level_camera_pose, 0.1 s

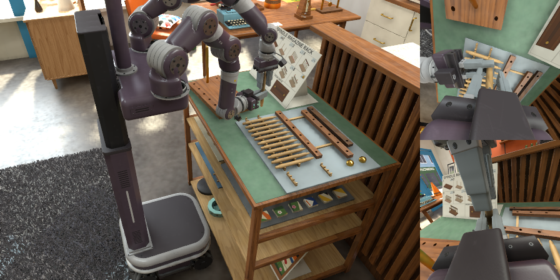R 231 753 1293, 77 1 64, 64 0 -77, 14. L 231 708 1293, 0 100 0, 89 0 46, 34. Base. Camera 908, 0 62 79, 100 1 0
R558688573577501564564500423014 L558677573500600500589500546034 B500500500

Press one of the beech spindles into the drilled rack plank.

R558688573577501564564500423000 L558677573500600500589500546000
